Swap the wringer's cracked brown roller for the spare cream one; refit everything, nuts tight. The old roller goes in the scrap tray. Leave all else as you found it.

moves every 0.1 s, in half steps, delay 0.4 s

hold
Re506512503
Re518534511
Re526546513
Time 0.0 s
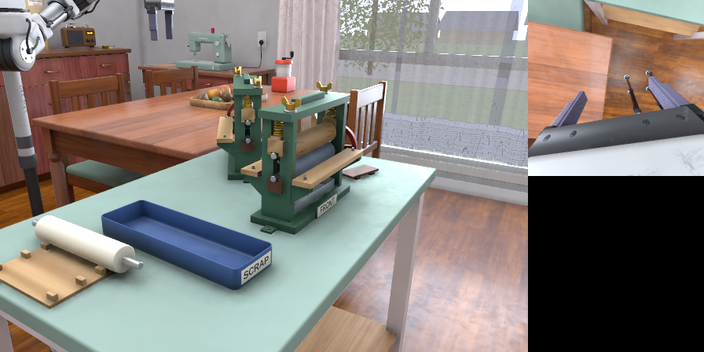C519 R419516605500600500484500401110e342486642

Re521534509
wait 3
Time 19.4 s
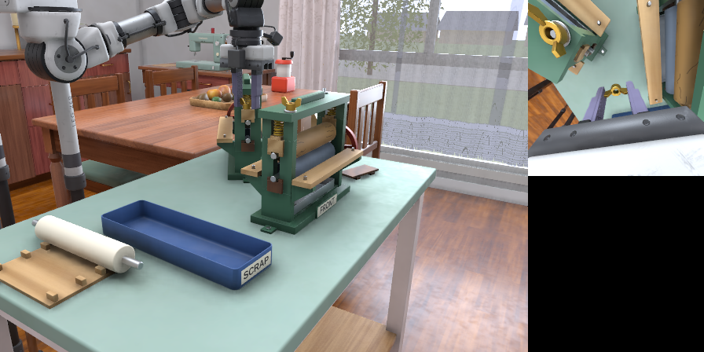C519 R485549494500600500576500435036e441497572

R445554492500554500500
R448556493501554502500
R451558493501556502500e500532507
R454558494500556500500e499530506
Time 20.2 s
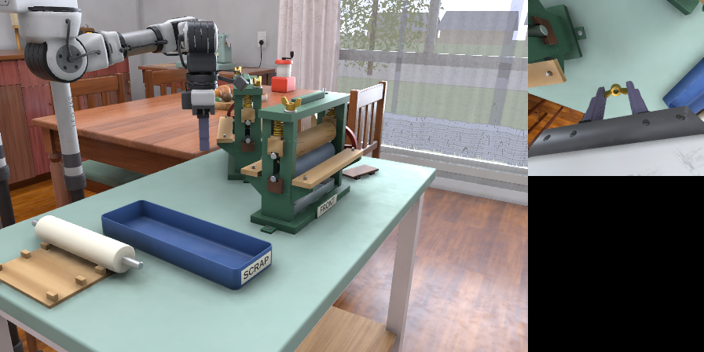C519 R462572490500600500504500400036e440512577

R483560497500546500500
R492550499500536500500
R497536500500522500500
R500526500
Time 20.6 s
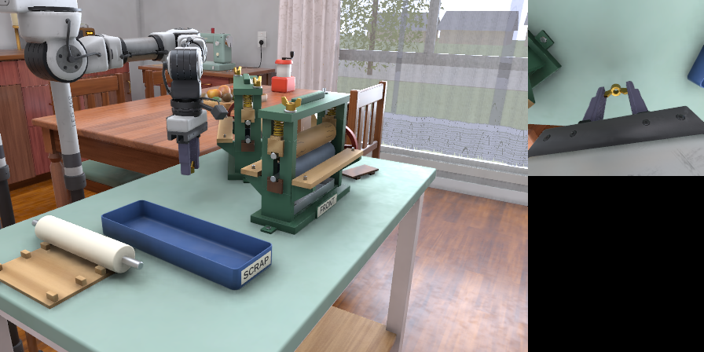C519 R455586489500600500465500407036e440520578

R500518500
R500516500
hold
R500512500501500502500
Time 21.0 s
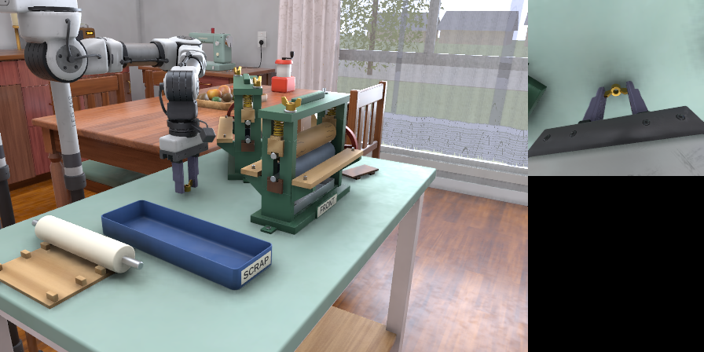C519 R453595489500600500448500414036e441525577

hold
hold
R502502499500500500500
hold
hold
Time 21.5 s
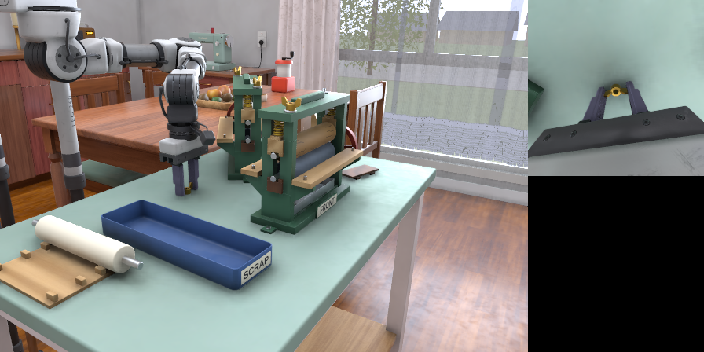C519 R453595489500600500448500414036e441525577

hold
R500500500
hold
hold
hold
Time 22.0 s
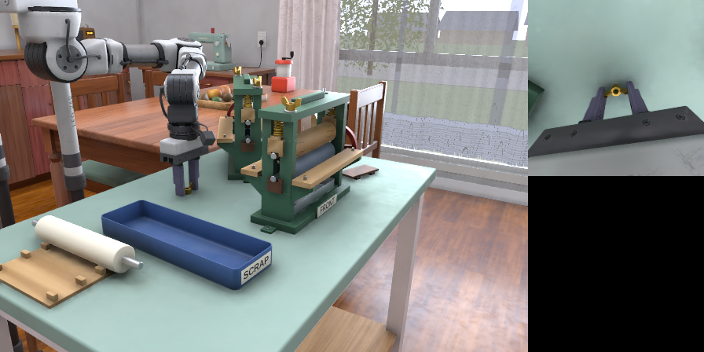C519 R454595489500600500448500414036e441525577

R500500500500500500516
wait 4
R500496500
R498488501
R501466502500504500500
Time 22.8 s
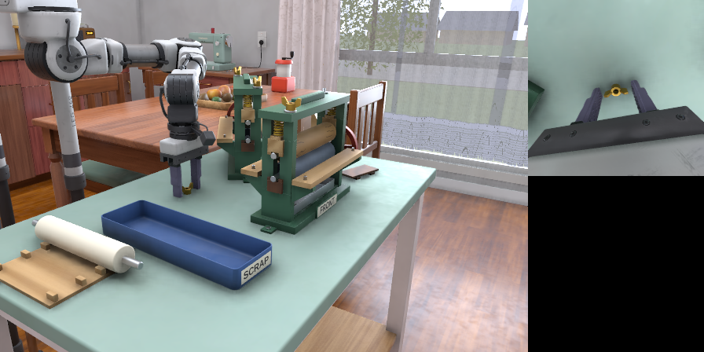C519 R454595489500600500448500414052e441525577

R504438502501510502500
R521412502500518500500
R542396507500524500500
R560392509500530500500e498446497
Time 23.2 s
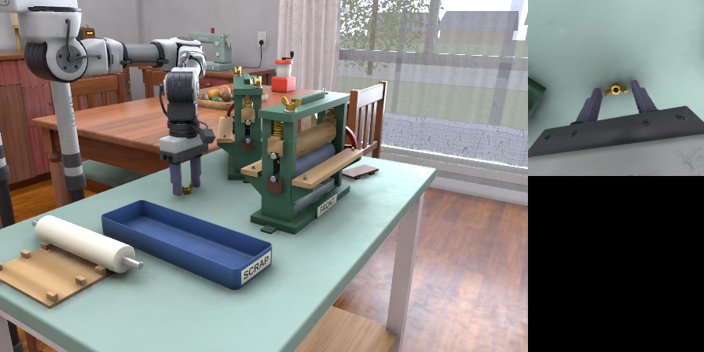C519 R454592489500600500447500415052e441524578

R574396511501530502500
R584402512501530502500
R592410513500532500500
R598416514500532500500e517468476
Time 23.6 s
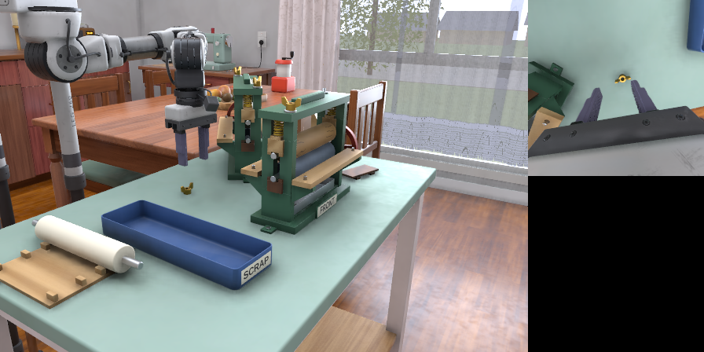C519 R461571490500600500434500425052e440514578

R602422516500530500500e520462469
R606426515500530500500e516444464
R609432516499530498500e522452458
R615438517500530497500e529468450
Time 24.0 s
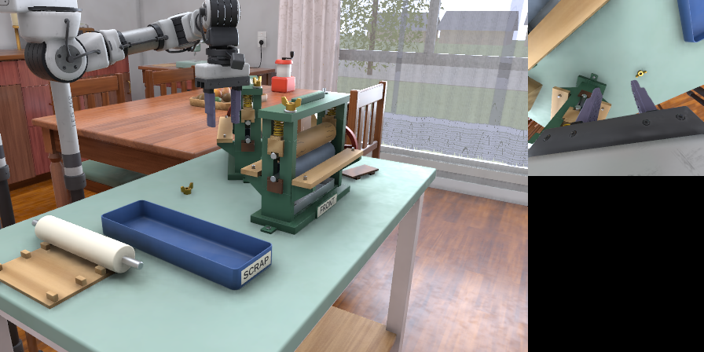C519 R480552493499600500419500442052e443507573

R616448518500530497500e537482442
R616460518502530499500e538492439
R613474518502528499500e540496432
R595500513500524497500e536502440
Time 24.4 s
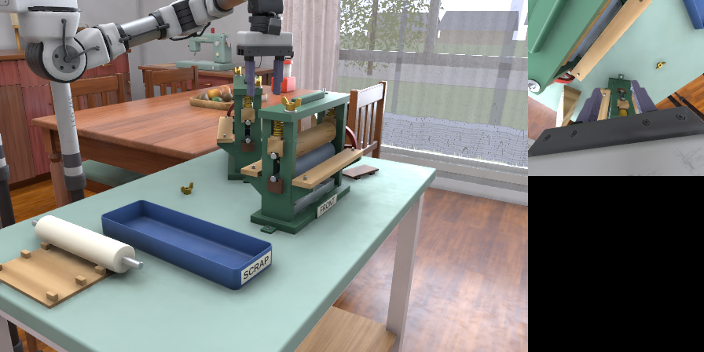C519 R503537497499600500408499461052e448498565

R567526509500518497500
R536538506500512497500
R515538504
R504526502
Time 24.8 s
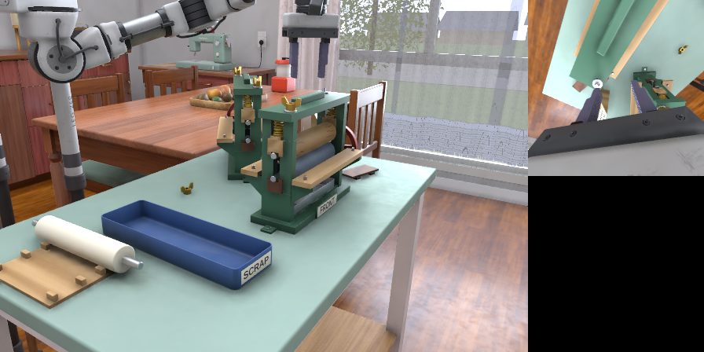C519 R526531501499600500402499481052e456496551

hold
hold
hold
hold
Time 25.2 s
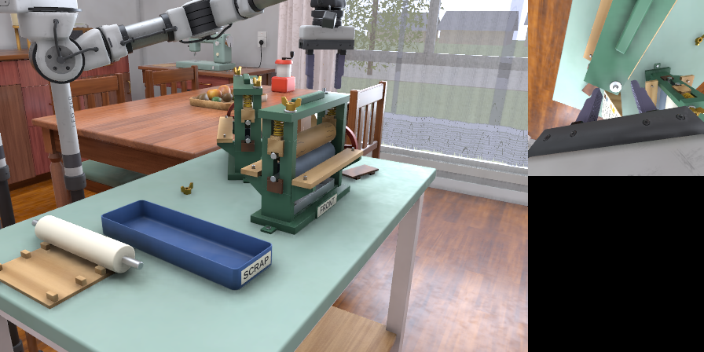C519 R531538502500600500401500486052e458500550

R500502500
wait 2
R500500500500500500483
hold
R500502500
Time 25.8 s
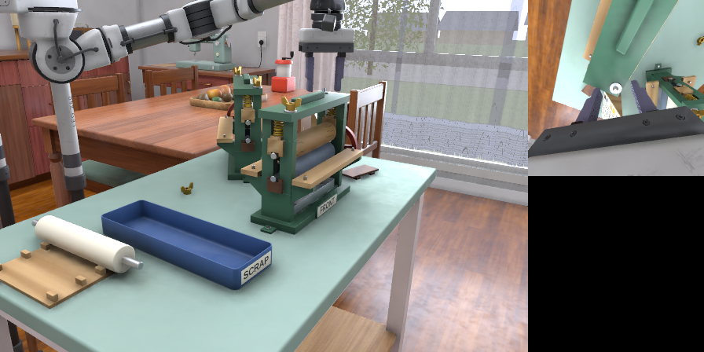C519 R531539501500600500401500486052e458501550

R501506502
R501510502
R500510500
R500510500
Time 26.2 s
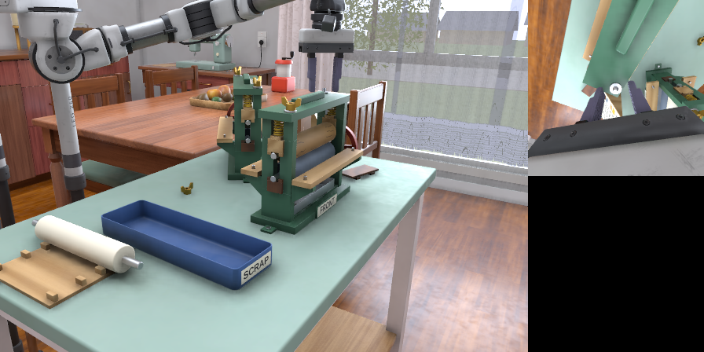C519 R531539501500600500401500486035e458501550

R500500500
hold
hold
hold
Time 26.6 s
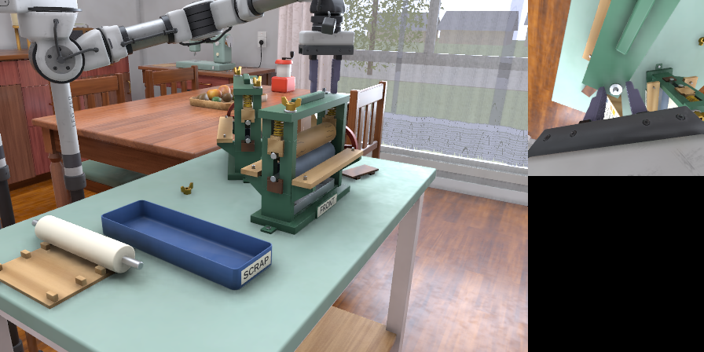C519 R531540502501600500401501486035e458501550

hold
hold
hold
R500498500
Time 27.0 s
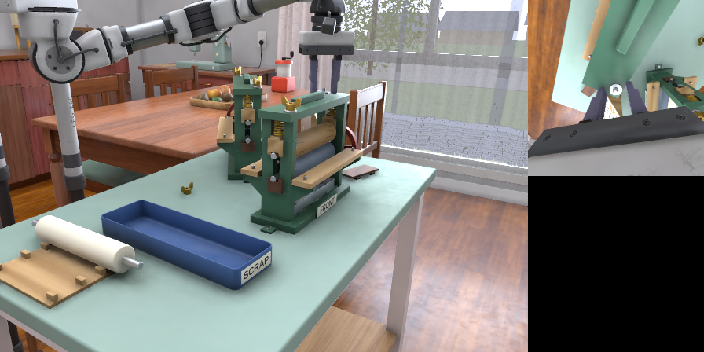C519 R531540502500600500401500486035e458501550

hold
hold
hold
R500500500500500500465
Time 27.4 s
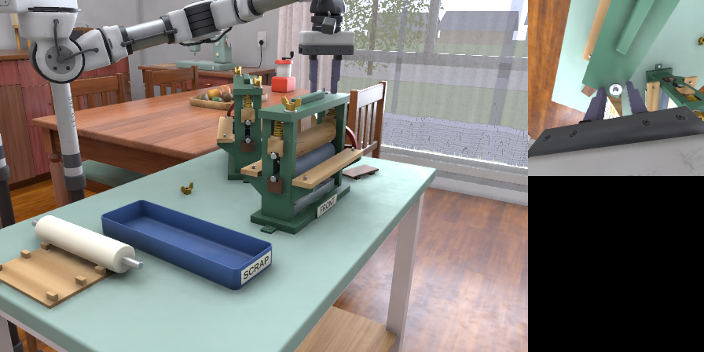C519 R531540502500600500401500486035e458501550

hold
hold
hold
hold
hold
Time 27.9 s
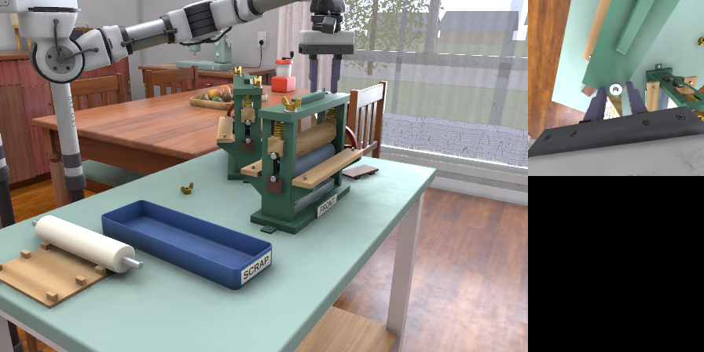C519 R531539502500600500401500486035e458501550

R500494500
R500484500
R499470498500502500500
R495456496501506502500
R481452491501508502500
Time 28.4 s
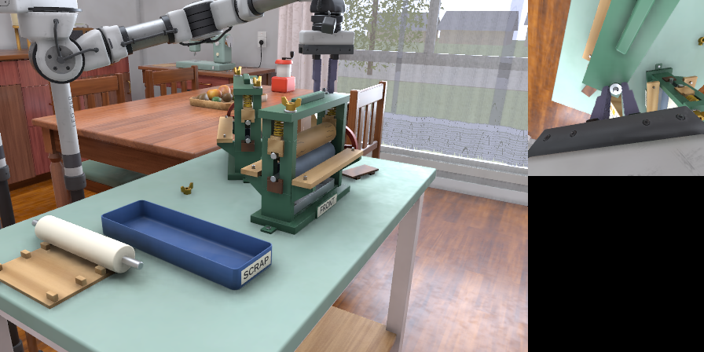C519 R531539502500600500401500486020e458501550

R465458481500510500500
R443476472500512500500e483484522
R425502463500516500500e481494533
R414524458500518503500e484508536
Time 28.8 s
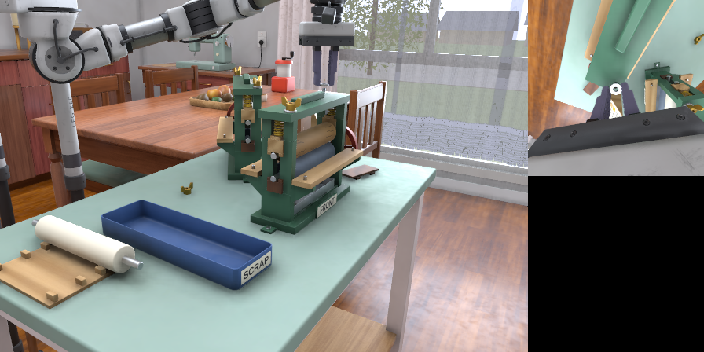C519 R530534501500600500401500488020e458499548

R413540456500518503500e487520534
R413552456500518503500e491526529
R416556457498518501500e495528523
R417560458498518501500e497528520
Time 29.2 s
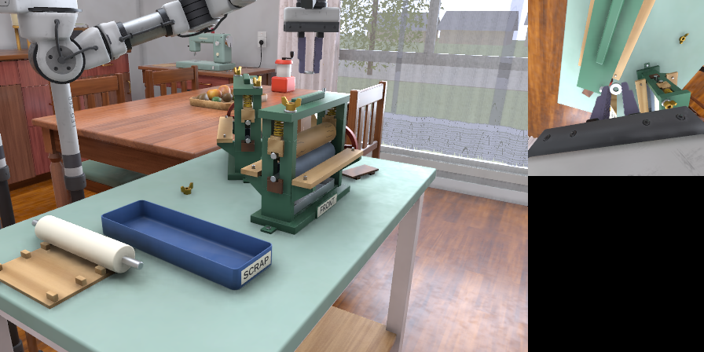C519 R519529496501600501400501497020e455496552

R420562459500518500500
R422566459501518502500
R423566461501518502500
R423568461498518501500e506528501
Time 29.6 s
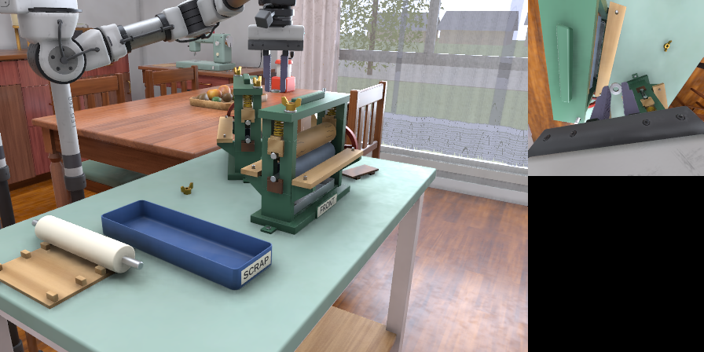C519 R501538486500600500401500510020e453500559

R425568463498518501500
R427570463498518501500
R429572462500518500500
R430574464500518500500
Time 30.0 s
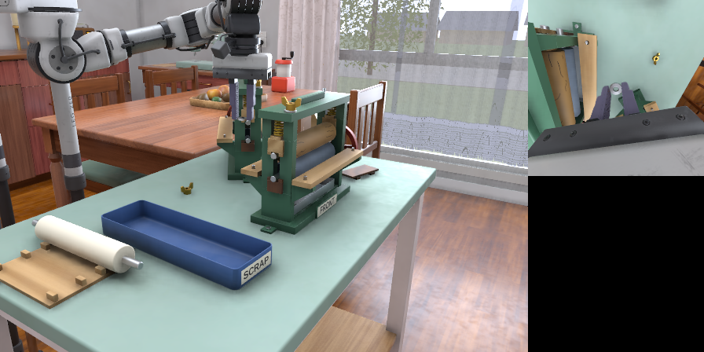C519 R482554476500600501403500525020e454508560

R431574465500518500500e518530473
R434576466500516500500
R438578468500516500500
R448572475498516501500
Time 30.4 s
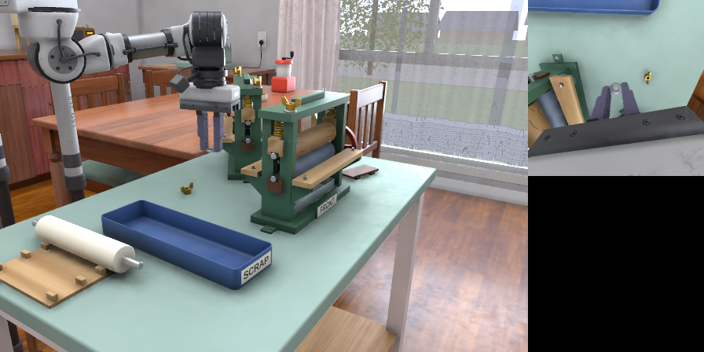C519 R469567469500600500407500536020e456513558

R463560482498512501500
R480544489500508500500
R492530496
R500520500e500504497
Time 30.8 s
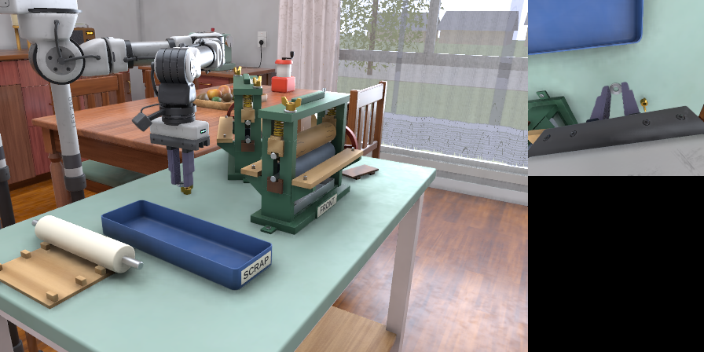C519 R453585461500600501413500549020e461523550

R500516500e500502500
R500512500
hold
hold
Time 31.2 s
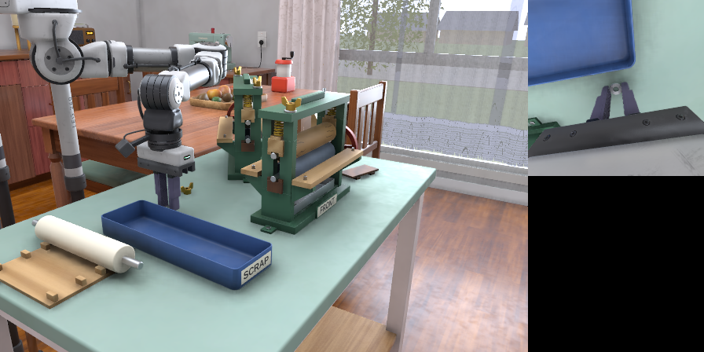C519 R449594460500600500415500553020e461527548

hold
R501500502
R500502500
R500506500
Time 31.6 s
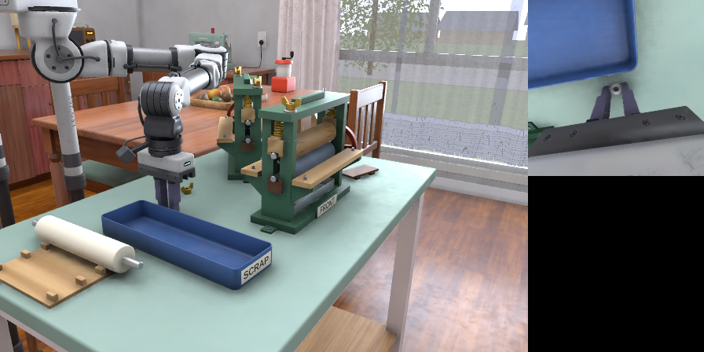C519 R449596460500600500415500553020e461527548

R500508500
R500500500
hold
hold
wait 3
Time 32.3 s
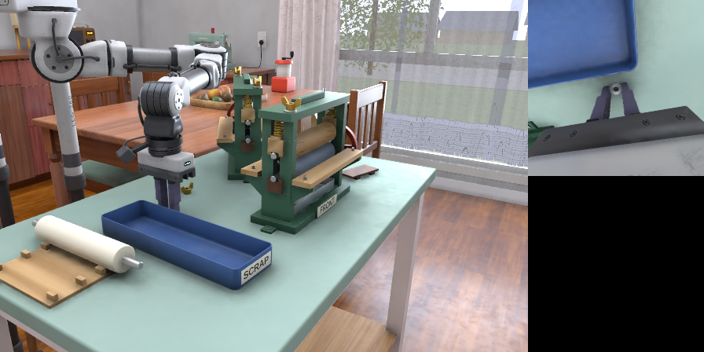C519 R449596460500600500415500553020e461528548

R500500500500500500532
hold
hold
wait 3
R500496500
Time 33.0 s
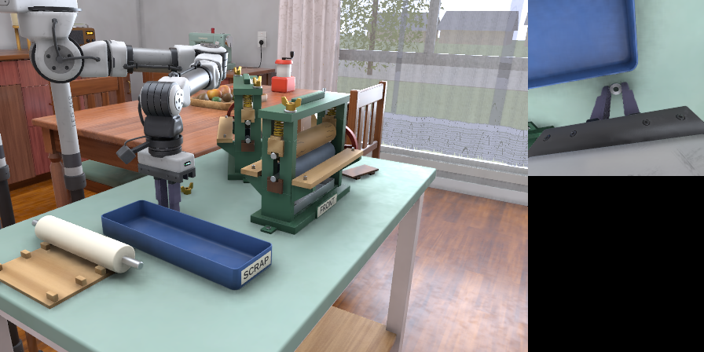C519 R449596460500600500415500553023e461528548

R500484500
R502466499
R504440499
R509414499
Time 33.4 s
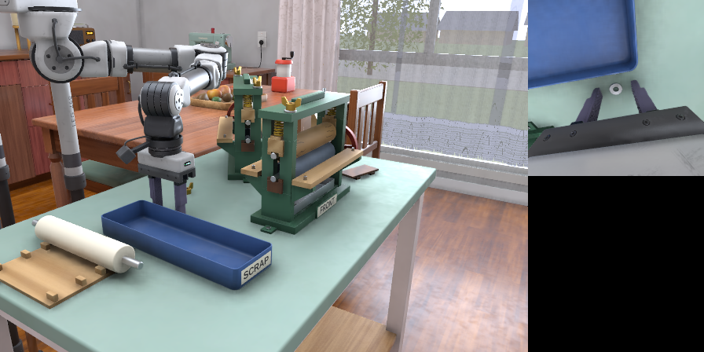C519 R449596460500600500415500553052e461527548

R518394497e499446498
R529388492e499438496
R539386489e499440491
R550390487e499446488
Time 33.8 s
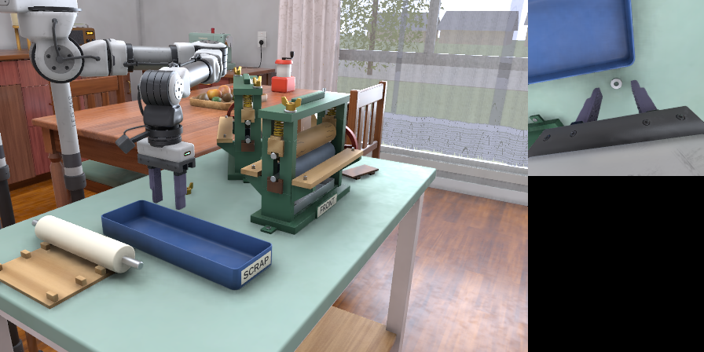C519 R450589459500600500415500553052e461524548

R561396486e502458482
R572402484e503458476
R579410481e500450473
R587418478500500500500e494432467
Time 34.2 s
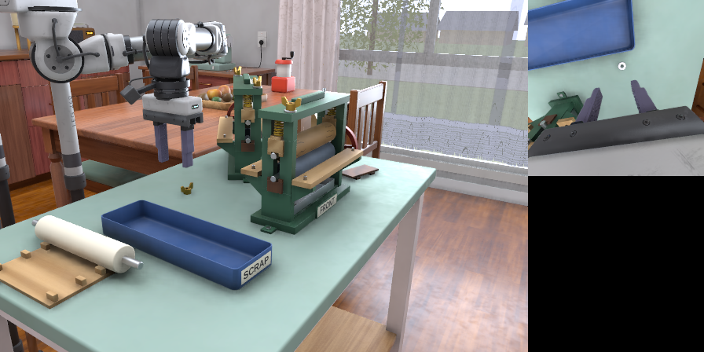C519 R457562458500600500415500553052e461510547

R594428477e497442461
R601436477e504464450
R608448475e510480441
R608460475e511488436
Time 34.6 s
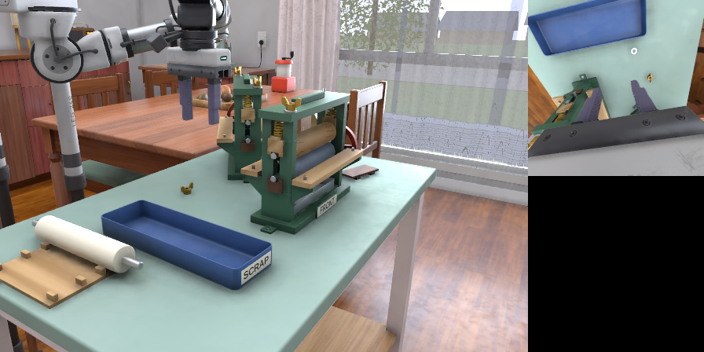C519 R472542454500600500415500553052e461498541

R599476477499500498500e511496436
R582494481e510502444
R554510489
R528514495
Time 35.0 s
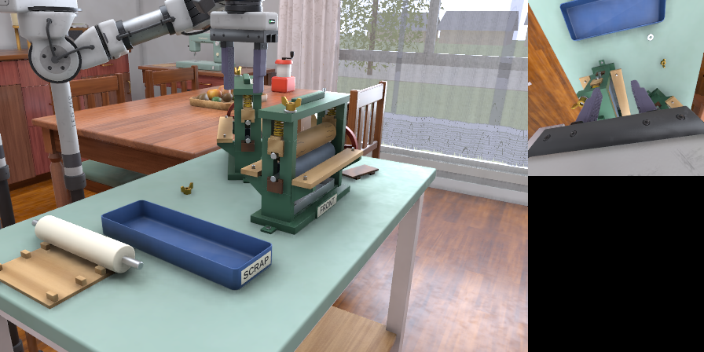C519 R494529450499600500415499553052e463493528

R510510497
hold
hold
hold
